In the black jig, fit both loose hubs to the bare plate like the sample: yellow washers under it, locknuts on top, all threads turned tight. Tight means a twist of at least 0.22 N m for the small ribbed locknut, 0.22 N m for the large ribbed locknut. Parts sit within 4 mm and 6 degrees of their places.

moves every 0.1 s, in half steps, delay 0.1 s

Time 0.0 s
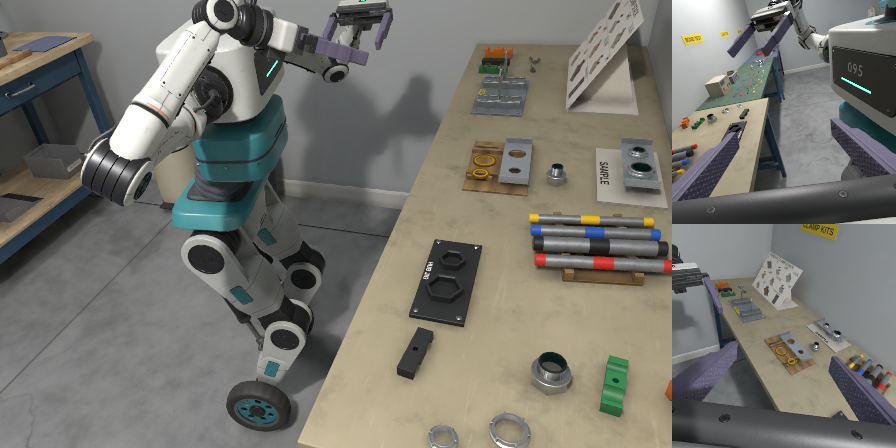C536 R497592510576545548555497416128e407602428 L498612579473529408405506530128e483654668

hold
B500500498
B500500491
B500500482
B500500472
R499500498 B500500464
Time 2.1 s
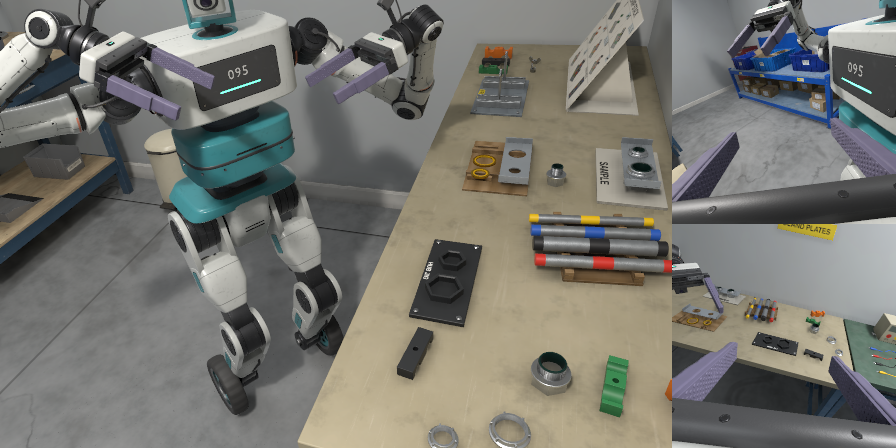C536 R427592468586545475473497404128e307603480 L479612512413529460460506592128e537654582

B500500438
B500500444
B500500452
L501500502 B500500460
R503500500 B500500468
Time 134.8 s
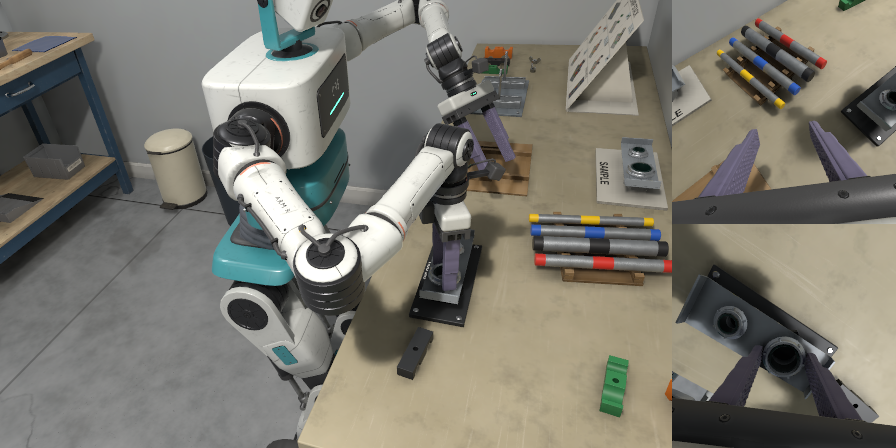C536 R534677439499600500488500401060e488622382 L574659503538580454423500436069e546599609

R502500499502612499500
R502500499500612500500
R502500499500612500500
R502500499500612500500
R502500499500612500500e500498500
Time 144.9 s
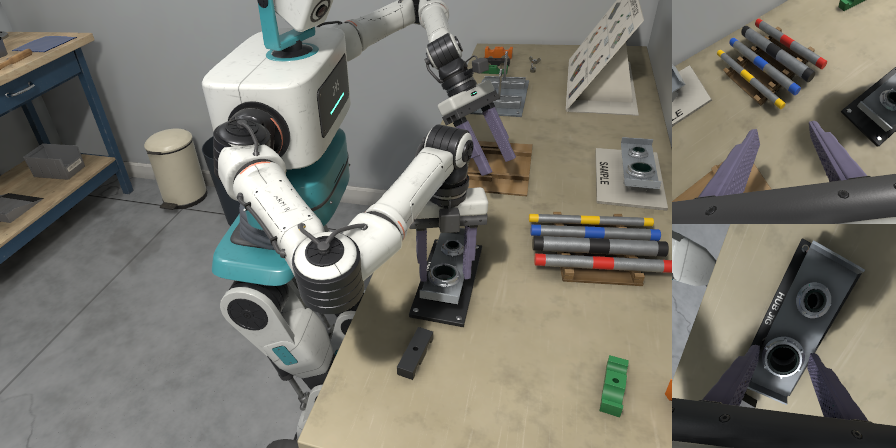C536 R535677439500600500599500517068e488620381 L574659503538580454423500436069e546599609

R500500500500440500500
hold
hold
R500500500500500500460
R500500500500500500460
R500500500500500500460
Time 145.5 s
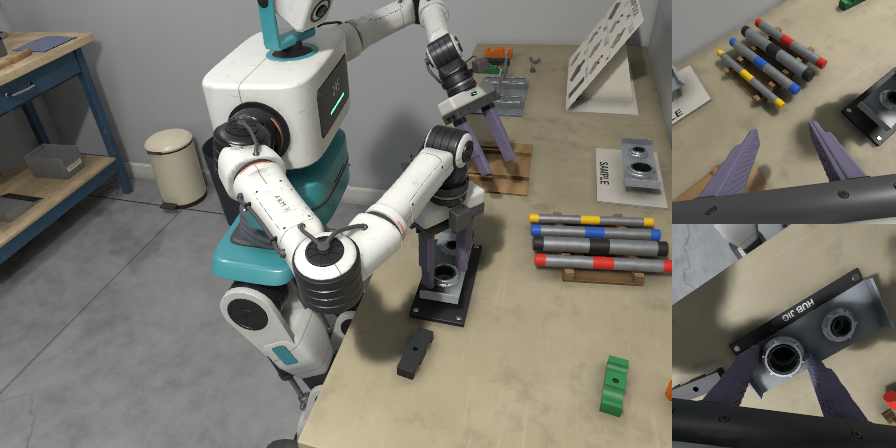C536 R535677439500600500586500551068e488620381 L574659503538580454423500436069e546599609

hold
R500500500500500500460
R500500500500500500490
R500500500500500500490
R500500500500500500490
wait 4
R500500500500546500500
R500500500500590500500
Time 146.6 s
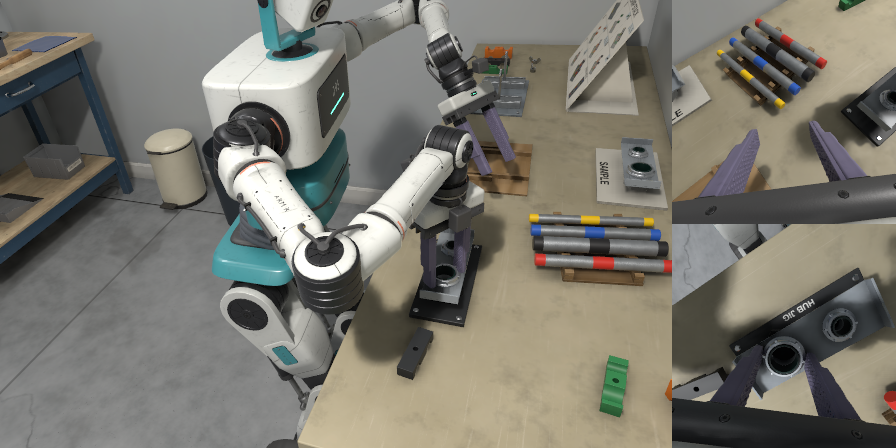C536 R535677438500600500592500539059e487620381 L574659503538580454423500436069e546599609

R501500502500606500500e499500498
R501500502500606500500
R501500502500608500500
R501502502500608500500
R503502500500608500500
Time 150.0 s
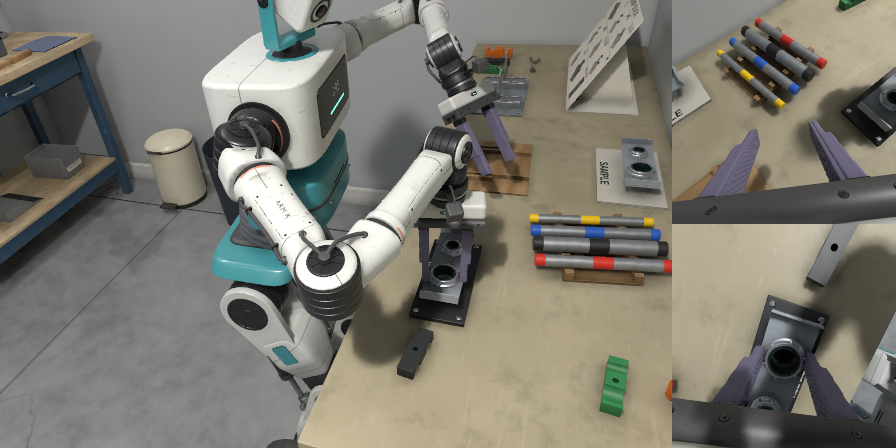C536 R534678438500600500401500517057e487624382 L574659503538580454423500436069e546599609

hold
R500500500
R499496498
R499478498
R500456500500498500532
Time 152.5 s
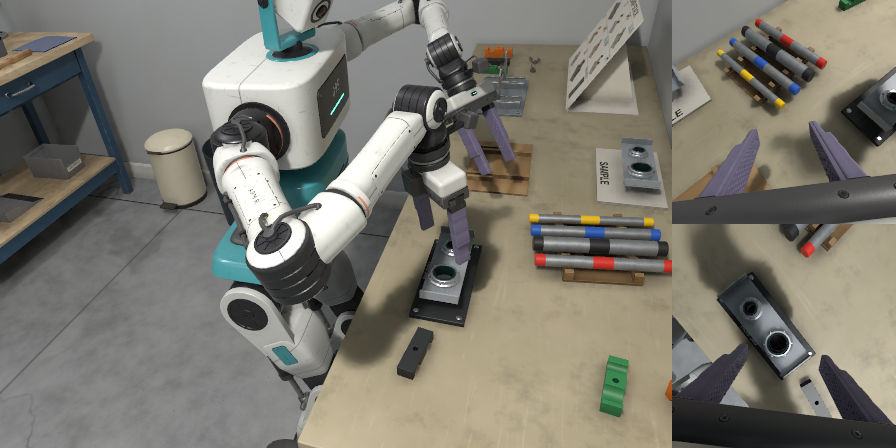C536 R534654436519598511549500413100e473610374 L574659503538580454423500436069e546599609

R500486500516456478500
R500486500517458479500
R500484503520462480500
R498484504521464481500
R497484502521464484500
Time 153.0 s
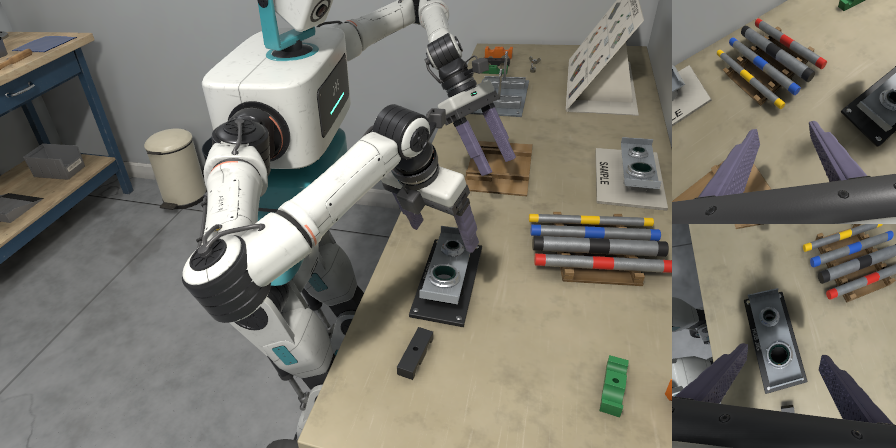C536 R534650436529589536578500438100e454611371 L574659503538580454423500436069e546599609

R497484502522466486500
R497488502519472488500
R497492502512480493500
R498496501508490497500
hold
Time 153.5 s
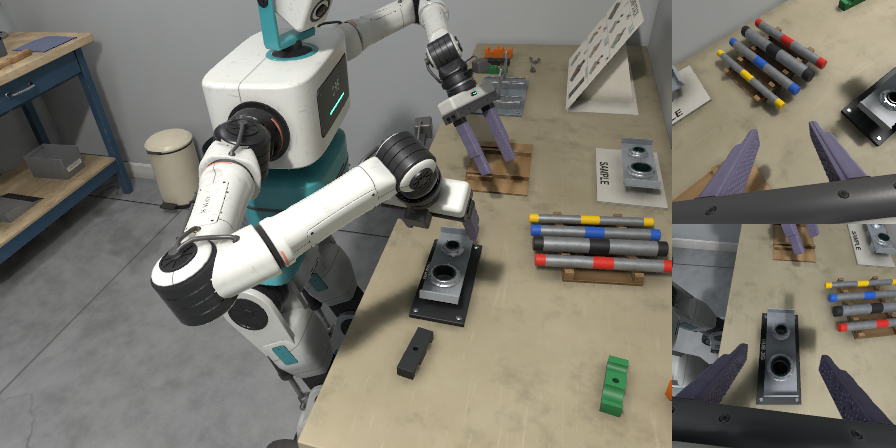C536 R533647437526580555590500456100e448612371 L574659503538580454423500436069e546599609

hold
hold
hold
hold
hold
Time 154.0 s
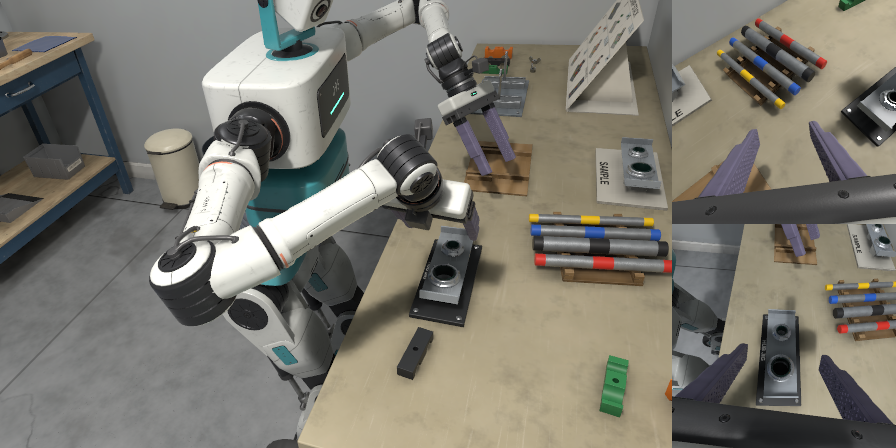C536 R533647437527579555590500456100e448612371 L574659503538580454423500436069e546599609

hold
hold
hold
hold
hold
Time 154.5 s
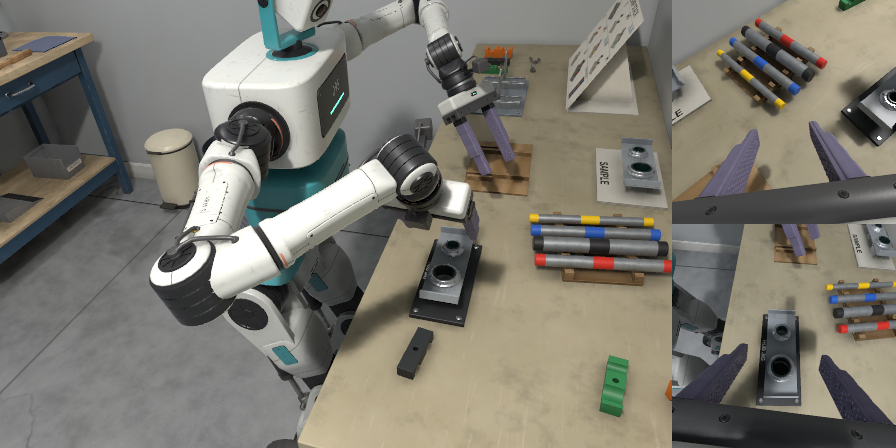C536 R533647437527579555590500456100e448612371 L574659503538580454423500436069e546599609

done
